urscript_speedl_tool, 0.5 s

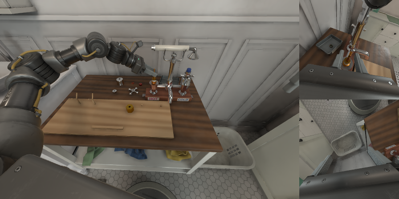R 462 187 225, 0 100 0, -96 0 28, 110. L 24 289 507, 84 54 11, 13 0 -99, 33. Base. Head 16 44. Camera 458, 0 70 72, 100 0 0

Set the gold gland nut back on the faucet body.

speedl(in_tool([0.000, 0.000, 0.000, 0.00, 0.00, 0.00]), a=5) # right
rq_move(0) # right
speedl(in_tool([0.020, 0.064, -0.113, -0.04, 0.00, 0.01]), a=5) # left
rq_move(132) # left
set_base([0.000, 0.000, 0.000])
set_head([0.00, 0.00])
